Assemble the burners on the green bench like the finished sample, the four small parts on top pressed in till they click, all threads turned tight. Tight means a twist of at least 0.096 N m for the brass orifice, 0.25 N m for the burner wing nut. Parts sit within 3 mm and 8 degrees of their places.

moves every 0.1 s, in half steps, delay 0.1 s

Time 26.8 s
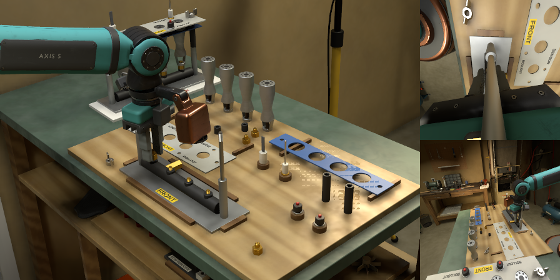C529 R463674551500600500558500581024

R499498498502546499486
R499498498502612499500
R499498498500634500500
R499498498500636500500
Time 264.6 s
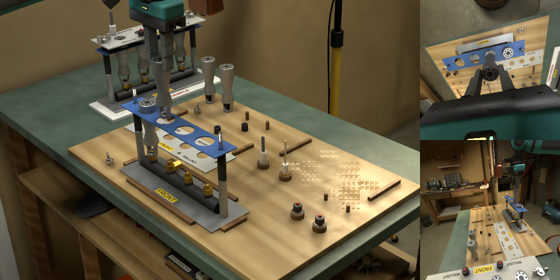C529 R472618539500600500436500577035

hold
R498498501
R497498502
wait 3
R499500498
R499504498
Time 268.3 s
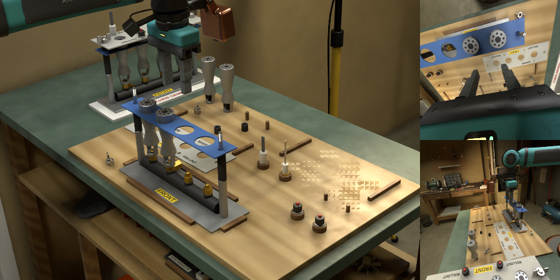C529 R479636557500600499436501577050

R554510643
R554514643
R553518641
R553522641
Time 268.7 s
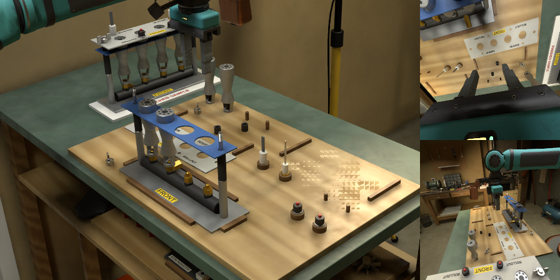C529 R489638583500600499436501577053

R552526639
R551532633
R546538622
R538540596
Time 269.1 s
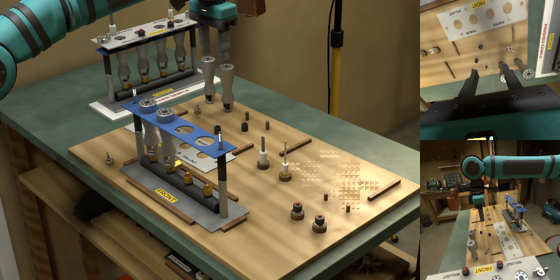C529 R499643608500600499436501577053

R524540565
R514528534
R505514511
hold
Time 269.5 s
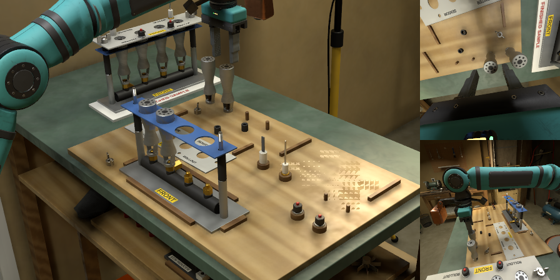C529 R504650622500600499436501577053

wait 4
R500498496
hold
hold
R500496496
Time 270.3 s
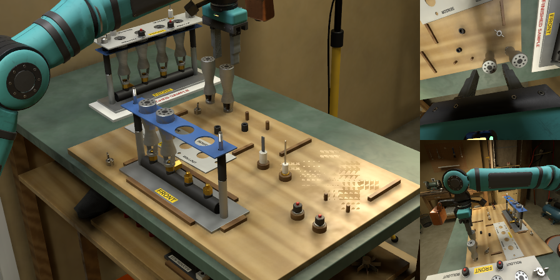C529 R505651623500600499436500577053

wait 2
R500516496
R500532496
R500540496
R499532498
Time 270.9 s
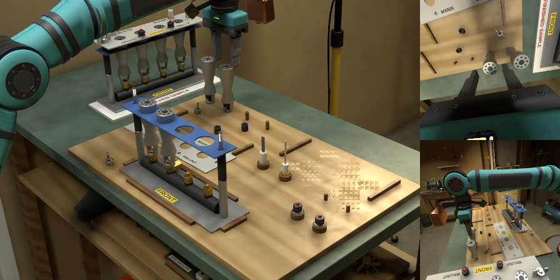C529 R505654622500600499436500577053

R498518497
hold
hold
R499496498500500500460
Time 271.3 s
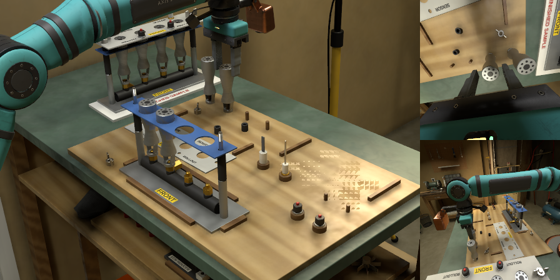C529 R505658623500600499436500577053

R499498498500500500460
R499498498500500500462
hold
hold
hold
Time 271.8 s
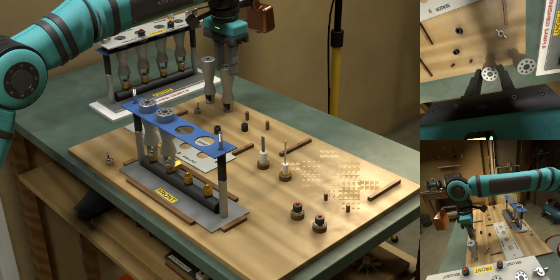C529 R505658623500600499436501577035

R499476498
R499454494
R495432480
R489422460
R482418429
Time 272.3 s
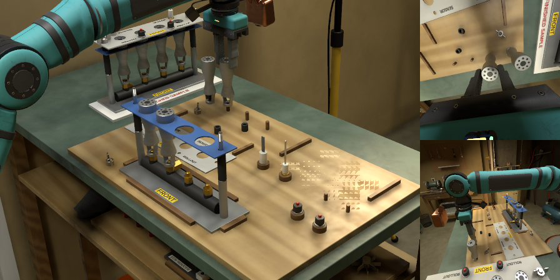C529 R505654622500600499436501577035

R474416401
R471422380
R468424374
R468430372
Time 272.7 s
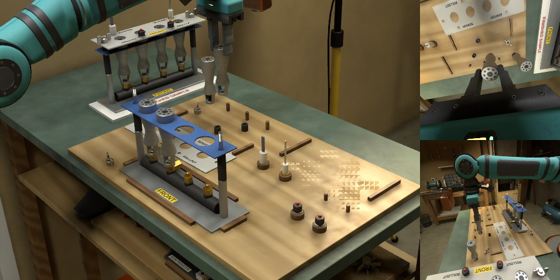C529 R502640610500600500436500577035

R467434370500500500500
R468436367
R467438365
R467442365
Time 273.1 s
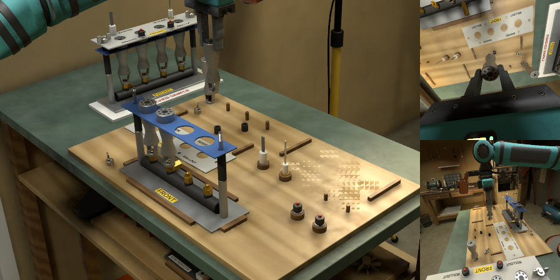C529 R495627584500600500437500577035

R466446364
R466450364
R465454362
R465462362
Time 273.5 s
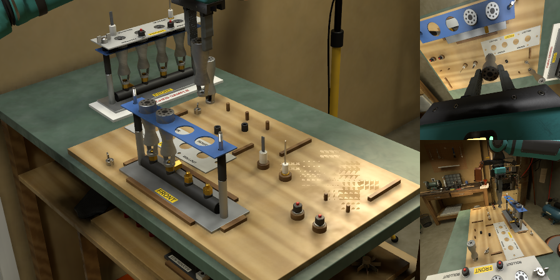C529 R490618560500600500437500577035

R466472364
R468490379
R474506401
R482522436
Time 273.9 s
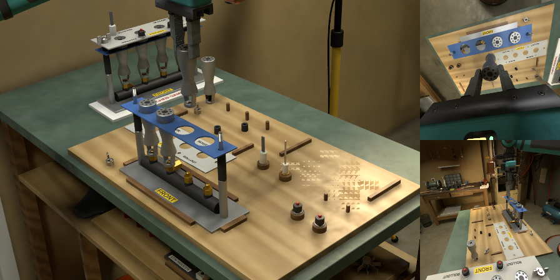C529 R484613536500600500437500577035

R491528466
R494522487
hold
R497502499
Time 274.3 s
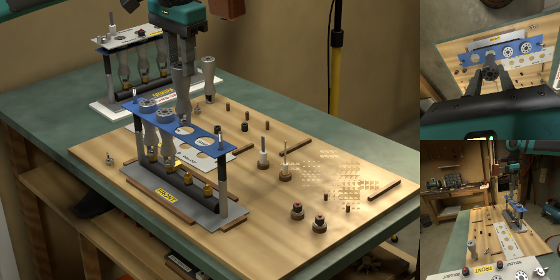C529 R482617528500600500437500577035

hold
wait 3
R497498502
hold
hold
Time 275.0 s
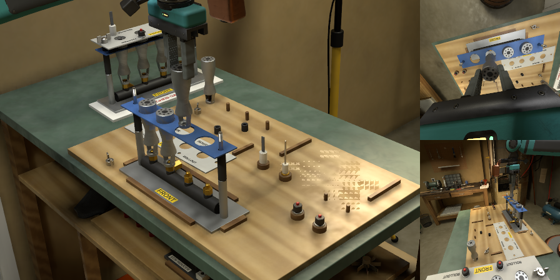C529 R482618528500600500437500577035

hold
hold
R497500502
R497504502
R497508502
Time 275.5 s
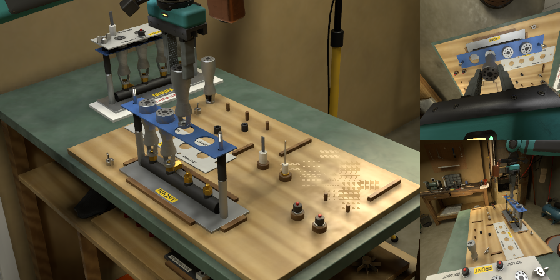C529 R482618528500600500437500577035

R497510499
R497512499
R497514499
R497526499
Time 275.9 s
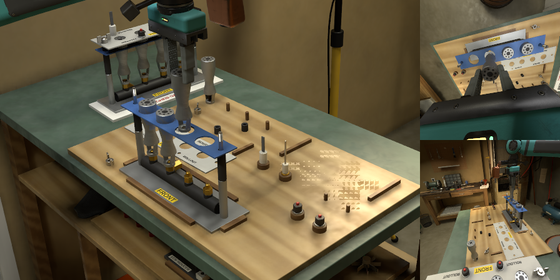C529 R482620528500600500436500577035

R497542499
R497566499
R497584499
R497590499
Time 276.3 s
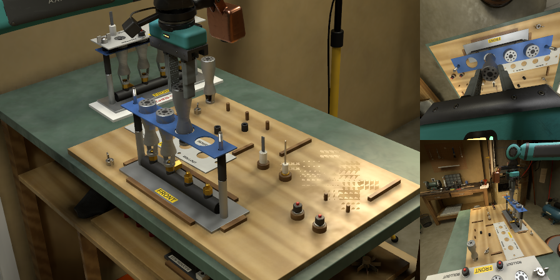C529 R482628528500600500437500577035

R497584499
R497564499
R497542499
R497520499
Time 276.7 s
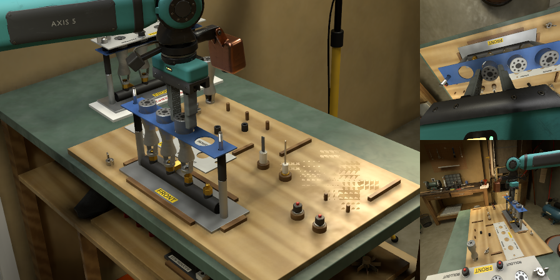C529 R482643528500600500437500577035

hold
hold
R498498501501500502515
hold
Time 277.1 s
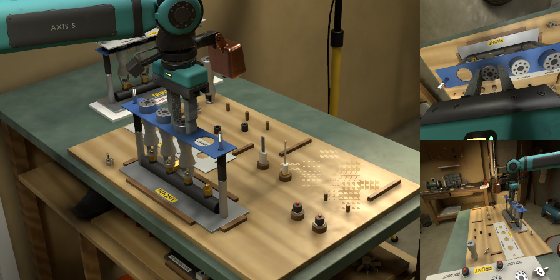C529 R482646528500600499437501577035

hold
hold
R497494499
R497478499
R498462504
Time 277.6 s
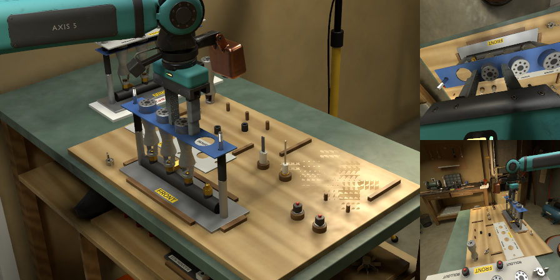C529 R482646528500600500437500577050

R502452527500496500500
R506458555500492500500
R511468594500486500500
R511478622500484500503
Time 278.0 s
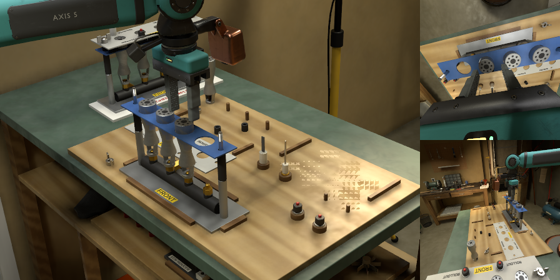C529 R482639532500600500435500576050

R513488640500482500500
R513496644502480499500
R513500644502480499500
R513502644502480499500
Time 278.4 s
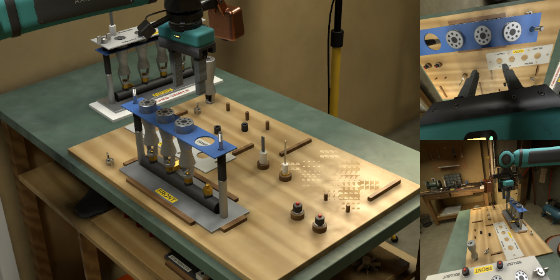C529 R484636552500600499428500570053

R513506644500480500500
R513508644500480500500
R515512643503480501500
R515512643503480501500
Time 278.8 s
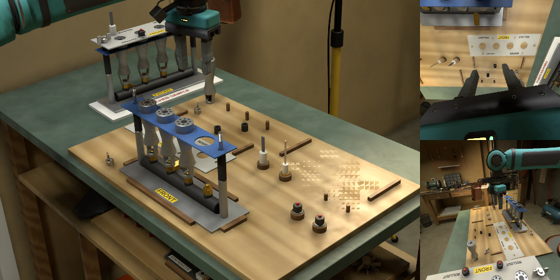C529 R487638581500600499419501559053

R514516642503480501500
R514520642500480500500
R514524642500480500500
R515528639500480500500
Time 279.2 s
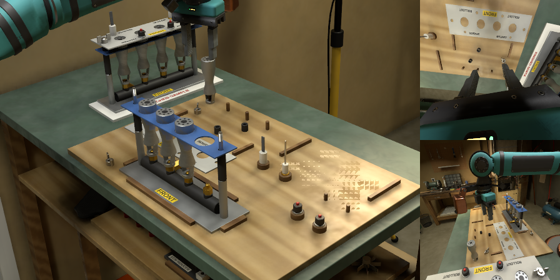C529 R490641607500600499413500548053

R513532625503482501500
R511534606503484501500
R508532575502490499500
R505530546502494499500
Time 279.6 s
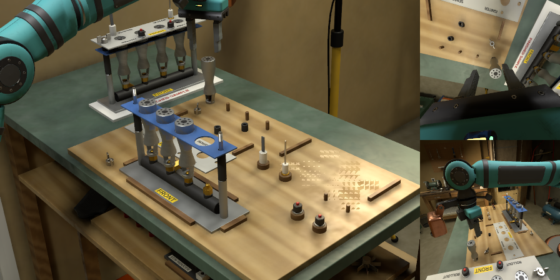C529 R492646628500600499408500539053

R502518522
hold
hold
hold
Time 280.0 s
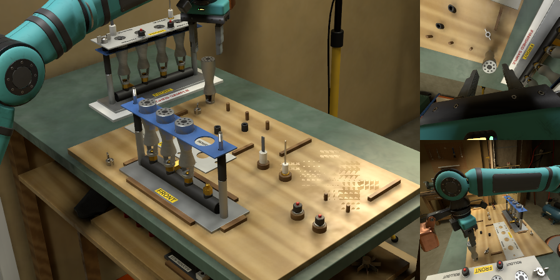C529 R493651637500600500407500536053

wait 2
R500498496
R500496493
hold
R500496496
hold
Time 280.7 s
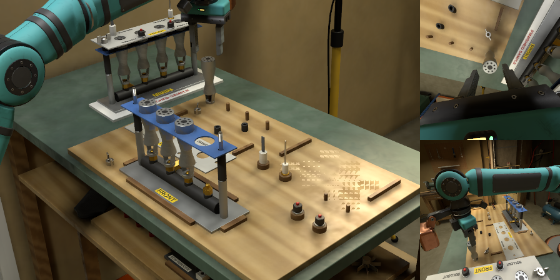C529 R493651636500600500407500536053

hold
R499516498
R499532498
R499540498
R499532498500498500500
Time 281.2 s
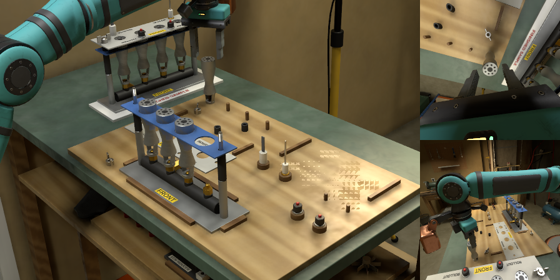C529 R494655636500600500407500536053

R498518497
hold
hold
R499496498500500500460
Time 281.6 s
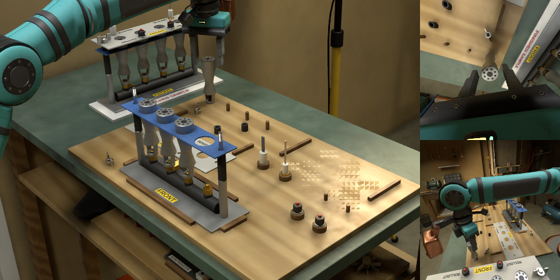C529 R493658636500600500406500535053

R499496498500500500460
R499496498500500500460
R500496496500500500490
R500496496500502500490
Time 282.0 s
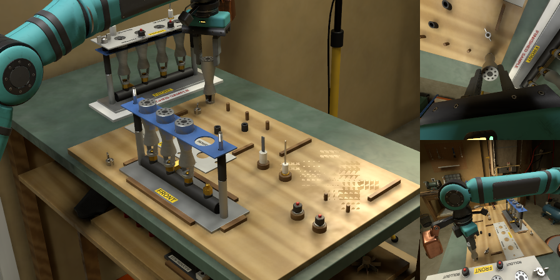C529 R493658636500600500406500535034

R500496496500502500490
R499496498
hold
hold
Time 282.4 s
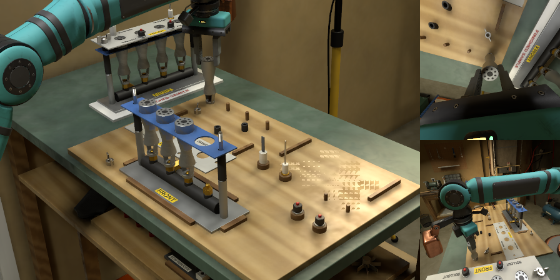C529 R493658636500600500407500536034

hold
hold
R498472497
R499448494
R498420473
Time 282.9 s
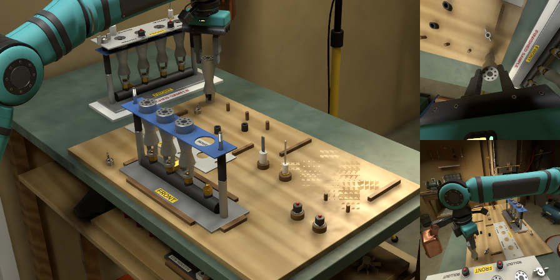C529 R493656636500600499407500536034

R498408447
R497406411
R497410384
R496420367
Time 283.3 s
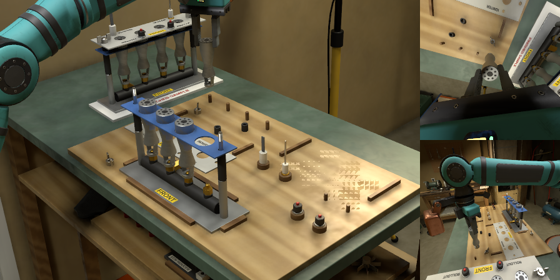C529 R493641626500600500407500536034

R496426359
R497434357
R497440354
R496444352
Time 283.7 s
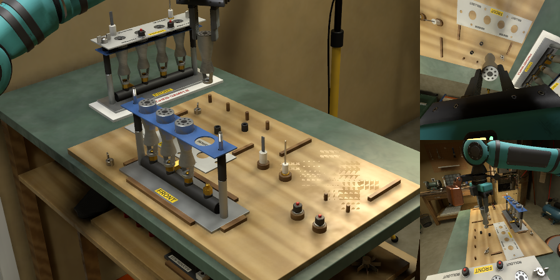C529 R493629602500600500407500536034

R495448350
R495450350
R495454350
R497458349
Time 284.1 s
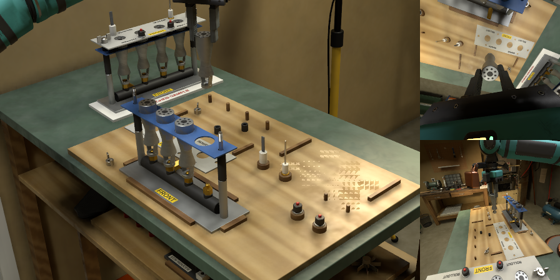C529 R493621579500600500407500536034

R496460348
R496466348
R495470346
R495478346
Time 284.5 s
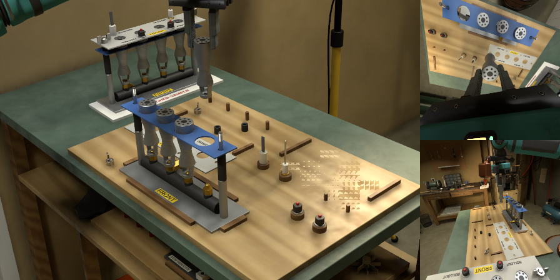C529 R492614549500600500407500536034

R496486348
R496500367
R496514390
R498526428
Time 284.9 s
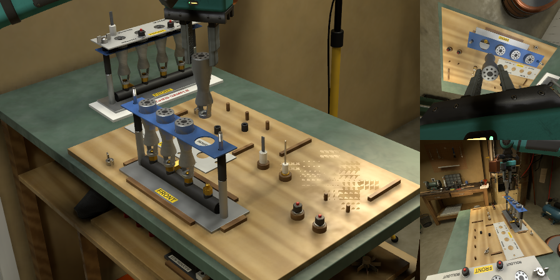C529 R492613523500600500407500536034

R498530459
R498524485
R497512495
hold
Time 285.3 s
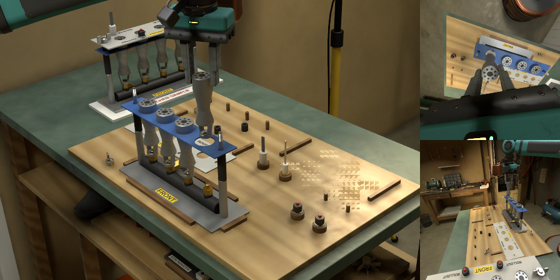C529 R492618516500600500407500536034

R498498501
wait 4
R497498502
R495498503
hold
R497496502
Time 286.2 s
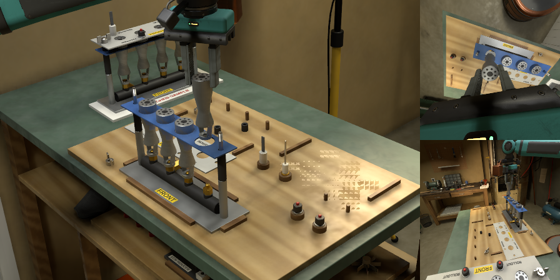C529 R492618516500600500407500536034

hold
hold
R497500499
R497504499
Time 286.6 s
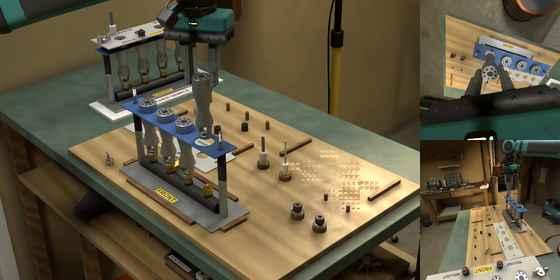C529 R492618517500600500407500536034

R497510499
R498512501
R498512501
R498514501
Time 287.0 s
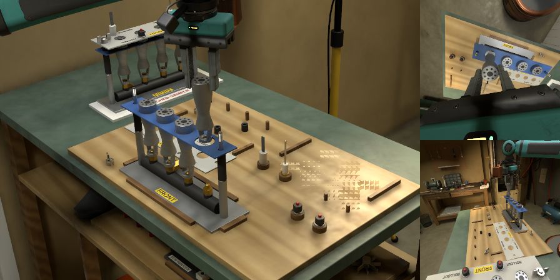C529 R492620517500600500407500536034

R497526499
R497542499
R497566499
R497584499
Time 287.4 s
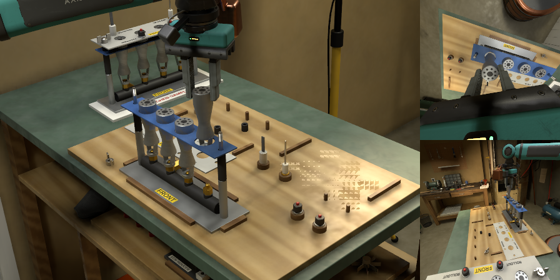C529 R492625517500600500407500536034

R497590499
R497584499
R497562499
R498540501
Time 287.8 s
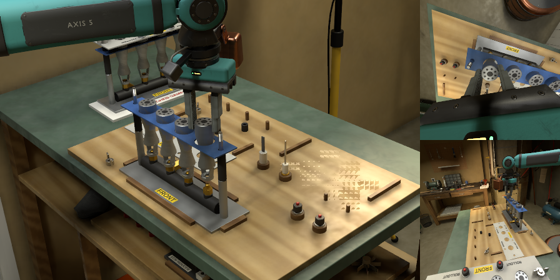C529 R492642517500600499407500536034

R498518501
hold
hold
R497498499
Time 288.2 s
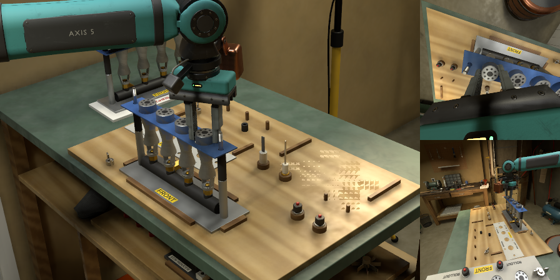C529 R492646517500600499407500536034

hold
R497498499502500499516
hold
hold
hold
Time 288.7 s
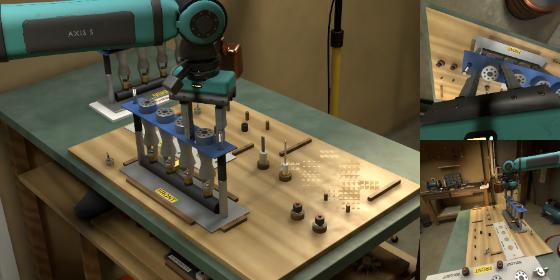C529 R492646517500600500407500536050

R498494501
R498478501
R499460506
R499454529
R503464559500500500481
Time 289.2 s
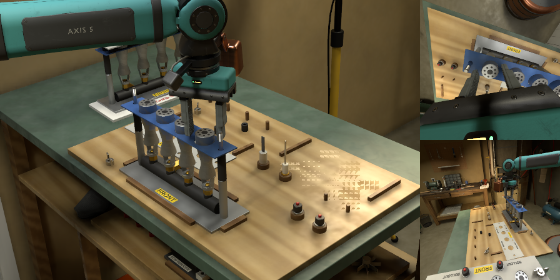C529 R492644517500600500407500536050

R506488597
R509508626
R510528642
R509538645
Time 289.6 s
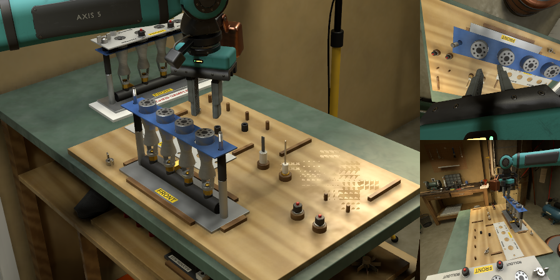C529 R493640531500600500407500536031

R508546643
R507552641
R508558640
R509564637
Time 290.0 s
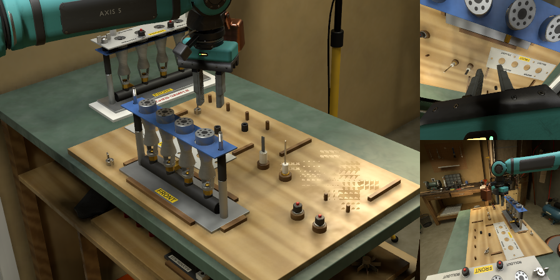C529 R494646553500600500407500536031

R509572633
R509578626
R507584611
R507584592
